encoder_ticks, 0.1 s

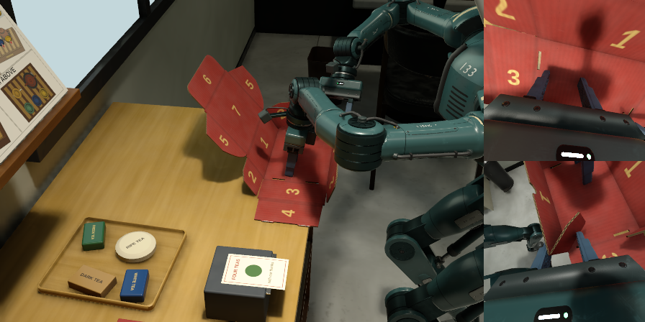R joints 85 57 -92 122 -80 49 -24, 396 -86 842, 8 63 -77, 99 -13 0, 46. L joints 95 26 -100 96 -93 79 -111, 489 76 816, 13 0 -99, -3 -100 0, 55. Torso joints 268. Base. Camera 357 1251 1644, 18 -80 -57, -98 -20 -3
3013,2701,997,3431,1134,2601,1773,46,3128,2342,909,3135,985,2945,780,55,268,0,0,2048

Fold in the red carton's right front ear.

3012,2681,994,3434,1104,2585,1814,28,3120,2342,902,3134,980,2939,775,55,267,0,0,2048
